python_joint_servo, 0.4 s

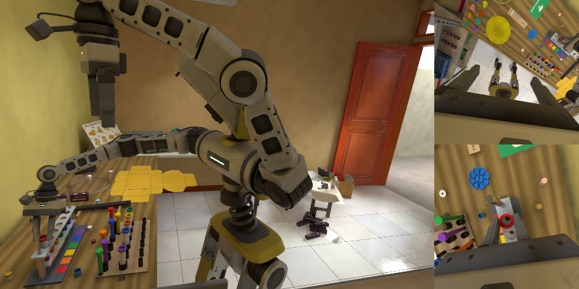R joints 77 44 -89 56 104 -66 -60, 583 -311 139, 16 32 -93, 91 -41 2, 29. L joints 150 -1 -137 44 -21 111 -149, 440 78 610, 0 0 -100, 0 -100 0, 110. Torso joints 461. Base. Camera 517 572 693, -55 -79 -27, -83 56 7
right.servo_j([1.337, 0.777, -1.546, 0.982, 1.822, -1.146, -1.044])
right.gripper.move(0.029)
left.servo_j([2.620, -0.009, -2.399, 0.772, -0.363, 1.938, -2.601])
left.gripper.move(0.110)
torso.move(0.461)
base.move(0.000, 0.000, 0.000)

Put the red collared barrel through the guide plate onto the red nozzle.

right.servo_j([1.337, 0.771, -1.554, 0.978, 1.809, -1.152, -1.035])
right.gripper.move(0.020)
left.servo_j([2.618, -0.012, -2.399, 0.764, -0.363, 1.943, -2.603])
base.move(0.000, 0.000, -0.001)
